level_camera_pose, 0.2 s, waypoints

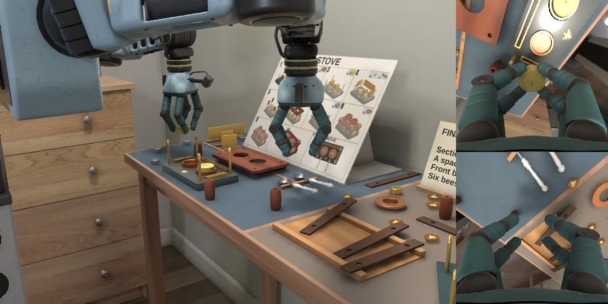R 129 235 861, 0 100 0, 98 0 -20, 33, tips 19 -25 131, 19 25 131, -19 24 131, -19 -24 131. L -118 250 1139, 0 100 0, -52 0 -85, 13, tips 19 14 130, 19 -15 130, -19 -15 130, -19 15 130. Base. Camera 1179, -1 27 96, 100 3 0
R532559465500600500598500480033t500500500i500500500m500500500r500500500 L470562535500600500448500415013t500500500i500500500m500500500r500500500 B500500500

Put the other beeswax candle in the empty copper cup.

R532559465500600500598500481033i500501500 L475569527500600501416500446000t500494498i500511496m500513495r500488495 B501500500
